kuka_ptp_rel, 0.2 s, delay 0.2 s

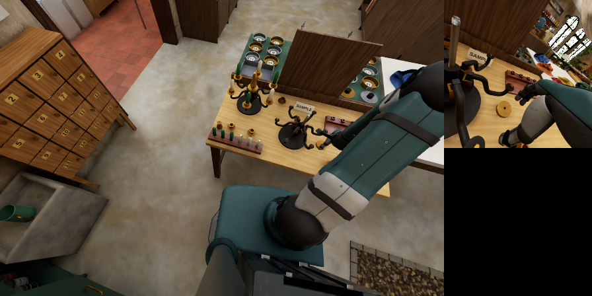R joints 34 42 125 -24 9, 479 -257 125, 6 7 -100, 76 -65 0, 70, tips 15 4 125, 24 89 125, 6 89 125. Torso joints 736. Base. Camera 1 184 886, 43 8 -90, 17 -98 0

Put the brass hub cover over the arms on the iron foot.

PTP_REL {A1 0.15, A2 6.46, A3 -6.50, A4 -0.11, A5 1.28}
